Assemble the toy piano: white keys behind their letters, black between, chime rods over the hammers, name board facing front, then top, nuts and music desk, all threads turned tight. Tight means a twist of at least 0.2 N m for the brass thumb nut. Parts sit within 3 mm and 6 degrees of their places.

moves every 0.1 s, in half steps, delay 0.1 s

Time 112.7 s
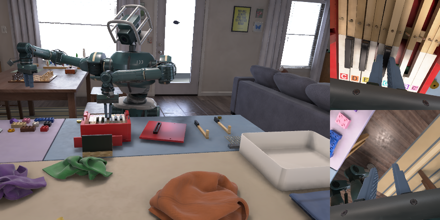C517 R304581606500600500411500546028e320546677 L427611568500600499402500480010e502546565

hold
hold
hold
L500498500502500500510
L500500500502500500506
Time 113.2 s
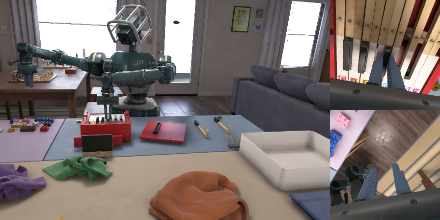C517 R304581606500600500411500546028e320546677 L427612568500600499402500480010e502546565

L500500500
hold
hold
hold
L502468500
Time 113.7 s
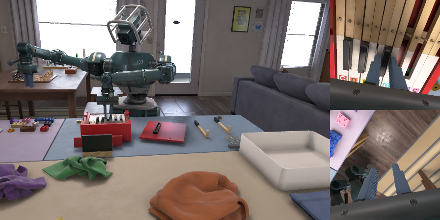C517 R304581606500600500411500546028e320546677 L427612568500600500402500480016e502546565

L508436500
L533412502
L562412502500500500508
L594438502
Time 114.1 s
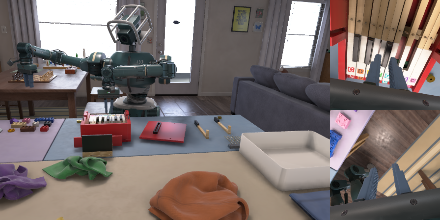C517 R304581606500600500411500546028e320546677 L431599568500600500402500480017e509538566

L617474504
L627502506500502498500
L628512508e626506539
L626518510e626510551
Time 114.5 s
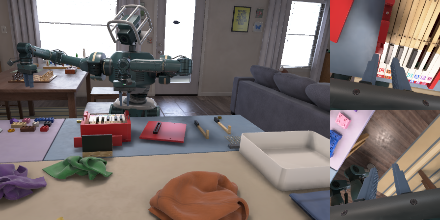C517 R305581606500600500411500546028e320545677 L455593569500600499402500481024e534538571

L627518512e622514564
L629518516
L628516518
L627516522
